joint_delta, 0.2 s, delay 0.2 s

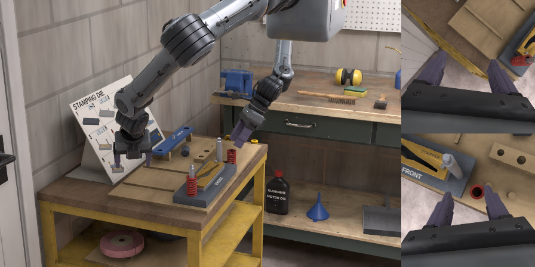R joints 39 46 -122 119 29 -52 -126, 247 -105 955, 45 30 -84, 55 -83 0, 56. L joints 49 75 -92 103 -24 5 -130, 411 328 1020, 30 -49 -82, -85 -52 0, 76. Torso joints 672. Base. Camera -415 1792 1710, 36 -87 -34, -92 -38 -1

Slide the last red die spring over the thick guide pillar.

R508509528476435515557500 B500500500
